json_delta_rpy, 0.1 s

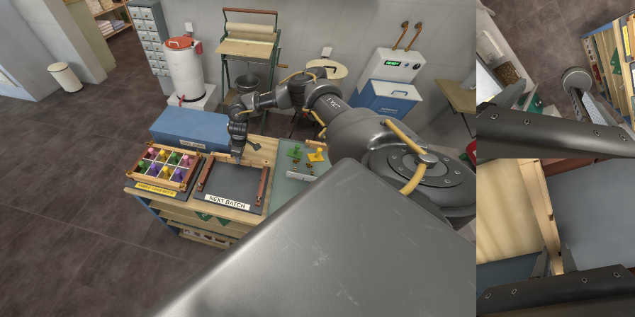R 523 -351 926, 0 0 -100, -63 78 0, 20. L 411 482 1359, 0 0 -100, 0 -100 0, 110. Base. Head -36 53. Camera 106 -42 1608, 49 -36 -79, -59 -81 0

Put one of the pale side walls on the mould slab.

{"right": {"grip": 0.00}}
